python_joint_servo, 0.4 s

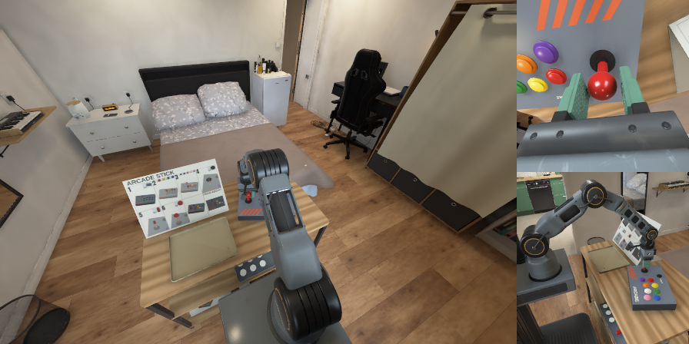R joints 6 52 83 0 46 -167, 588 -57 111, -1 0 -100, 33 94 0, 42. Torso joints 503. Base. Camera 16 133 817, 68 -30 -67, -40 -92 0
arm.servo_j([0.108, 0.908, 1.446, 0.001, 0.796, -2.916])
arm.gripper.move(0.042)
torso.move(0.503)
base.move(0.000, 0.000, 0.000)

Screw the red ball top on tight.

arm.servo_j([0.108, 0.908, 1.446, 0.000, 0.796, -2.918])
arm.gripper.move(0.002)
